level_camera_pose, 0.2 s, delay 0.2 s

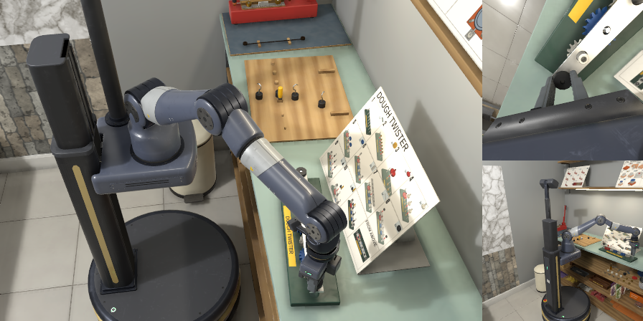R 154 1084 672, -1 100 0, 54 1 84, 29. Base. Camera 1162, -1 71 70, 100 2 0
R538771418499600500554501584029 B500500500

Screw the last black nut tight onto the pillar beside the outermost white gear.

R538771418499600500554500584039
